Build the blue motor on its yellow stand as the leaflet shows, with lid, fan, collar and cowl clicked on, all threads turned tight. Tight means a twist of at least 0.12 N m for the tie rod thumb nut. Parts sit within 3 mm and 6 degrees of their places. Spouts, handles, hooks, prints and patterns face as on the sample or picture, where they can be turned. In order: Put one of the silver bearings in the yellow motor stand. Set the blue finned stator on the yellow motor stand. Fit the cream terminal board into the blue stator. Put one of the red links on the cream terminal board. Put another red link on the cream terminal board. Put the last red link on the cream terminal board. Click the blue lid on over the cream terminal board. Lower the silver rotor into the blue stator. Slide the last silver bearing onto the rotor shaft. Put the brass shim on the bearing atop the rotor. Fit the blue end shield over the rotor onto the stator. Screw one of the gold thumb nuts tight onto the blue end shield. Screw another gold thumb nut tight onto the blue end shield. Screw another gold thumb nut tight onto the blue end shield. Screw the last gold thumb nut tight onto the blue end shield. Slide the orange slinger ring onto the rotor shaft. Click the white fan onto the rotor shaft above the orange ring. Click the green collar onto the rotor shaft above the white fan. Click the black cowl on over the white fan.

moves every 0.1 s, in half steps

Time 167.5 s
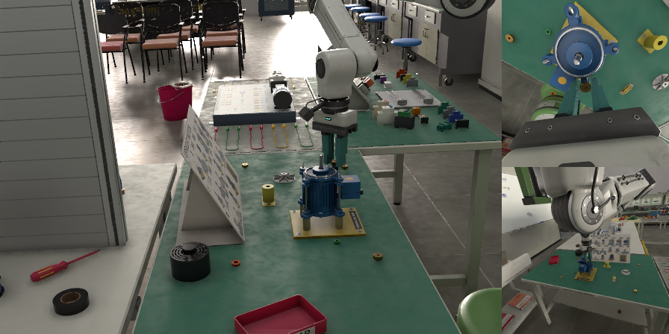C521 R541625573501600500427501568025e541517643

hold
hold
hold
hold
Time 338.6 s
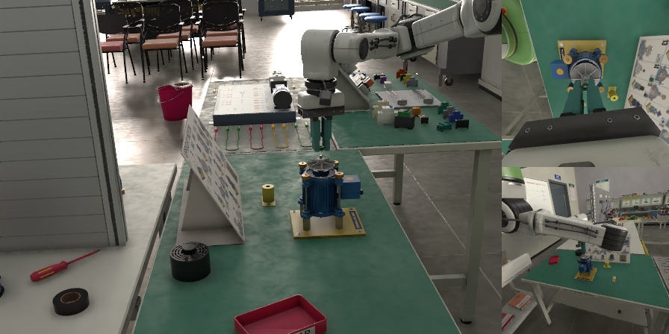C521 R531612563500600500402500482013e596559619

R500514500
R500526500
R500528500
R500522500
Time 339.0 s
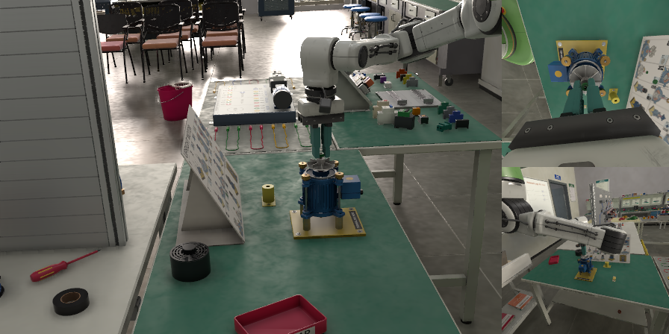C521 R531617563500600500402500482013e596562619

hold
R500504500
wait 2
R500504500500500500510
R500504500500500500509
hold
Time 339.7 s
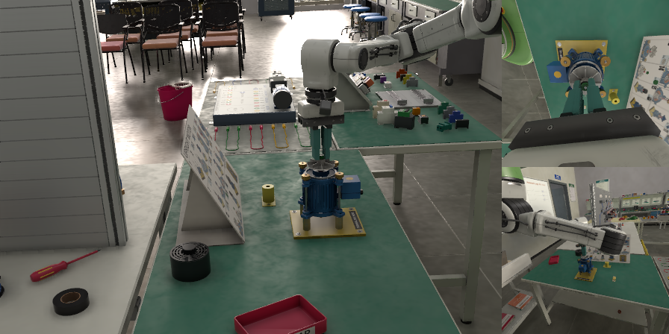C521 R531617563500600500402500481017e597563619

hold
R502494499
R500486500
R500482500
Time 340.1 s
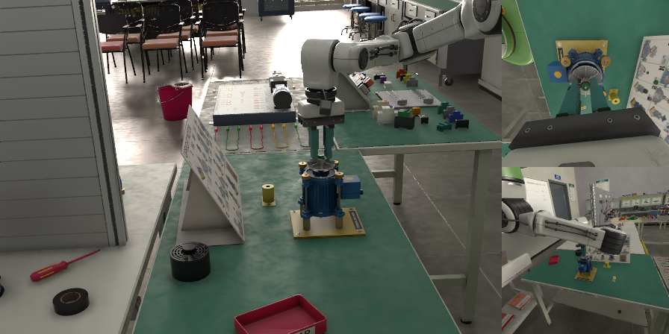C521 R531617563500600500402500482022e597562619

R500484500
R500488500
hold
hold
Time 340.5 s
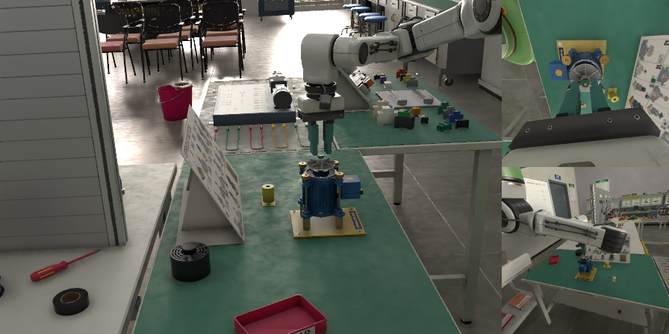C521 R531614563500600500402500482022e596561619

hold
R500500500500500500488
hold
hold
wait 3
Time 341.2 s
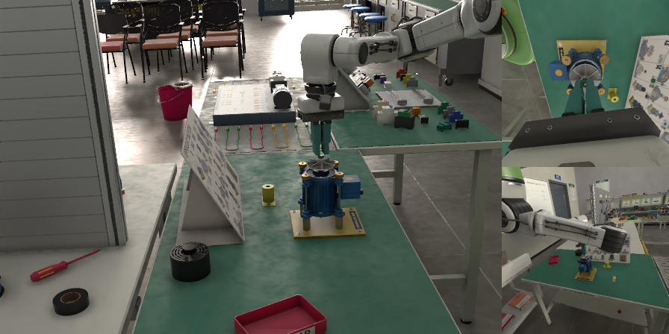C521 R531614563500600500402500482010e596561619

R500502500
R500510500
R500512500
hold
hold
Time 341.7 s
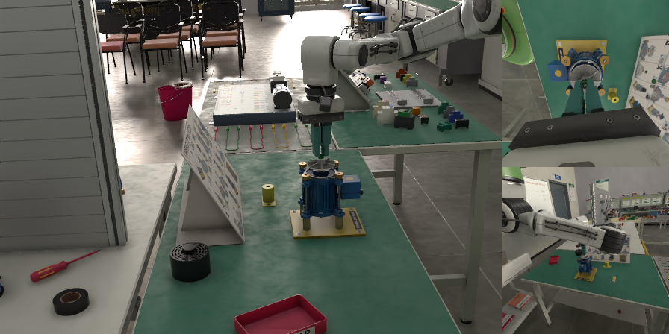C521 R531615563500600500402500481010e596562619

R500512500
R502520499
R502526499
R502530499
R502532499
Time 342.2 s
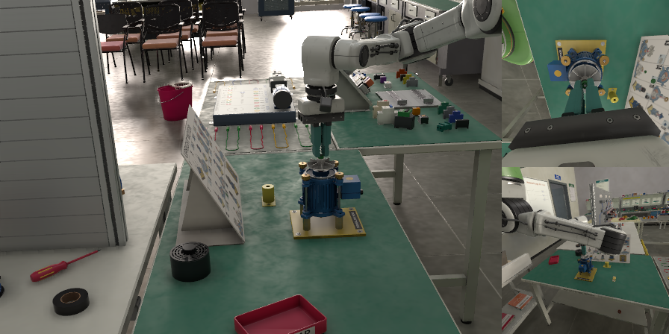C521 R531615563499600500402499481010e597562619

hold
hold
R492494494499500498539e483490499
R478464483e462474499
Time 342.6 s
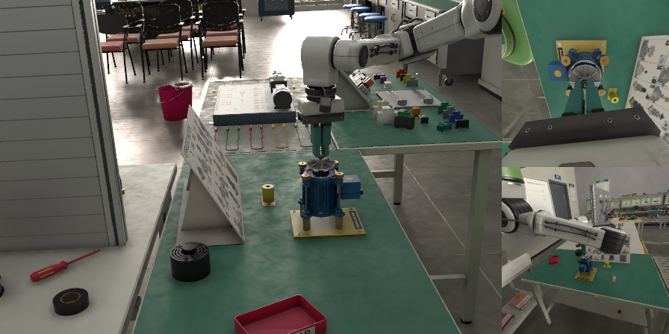C521 R531615563500600500402500481010e596562619

R446456466500500500500e427474486
R421472450e401482468
R407500439
R407516438
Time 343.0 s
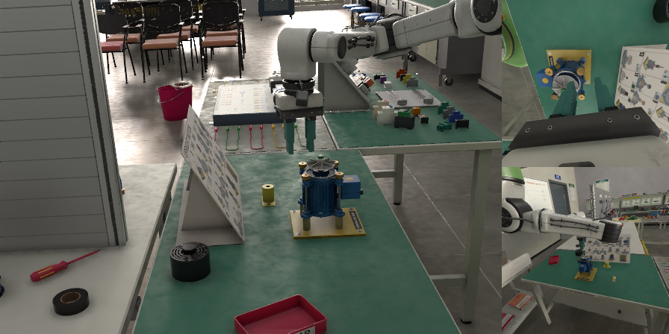C521 R519610555501600500402501481036e578558613

R407530439
R405536440e413510436
R408538441e418508432
R408540441e425508430
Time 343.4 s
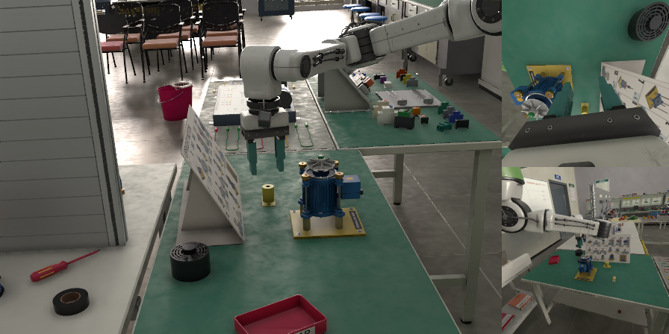C521 R500616542501600500402501481049e559560600

R410544443e430510425
R410546443e435510419
R410548443e437510412
R411550445e442508407
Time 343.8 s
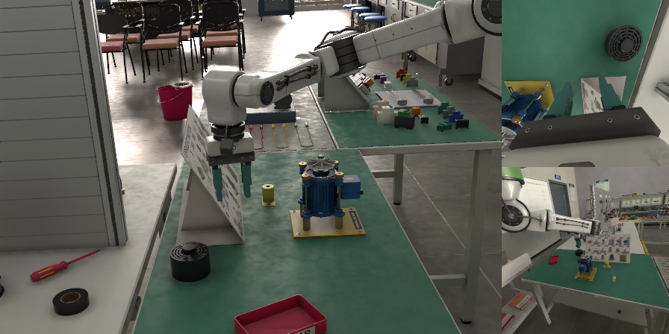C521 R479627529501600500402501481049e545562583

R413552444e445508397
R413550446e449506390
R423546451e458504391
R439538462e470500405
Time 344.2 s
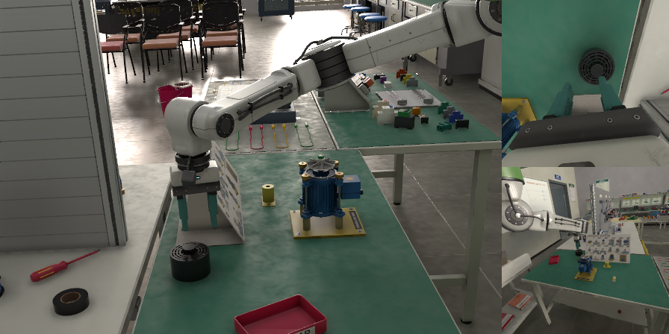C521 R462637518501600500402501481049e534563560

R465520479
R486506494
hold
hold
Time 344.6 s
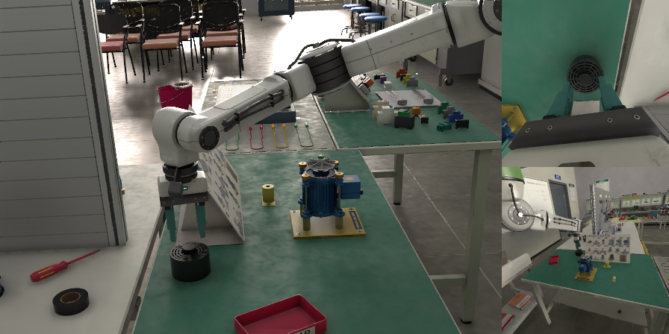C521 R457640515501600500402501481049e532563553

hold
R501518502
R501534502
R500540500
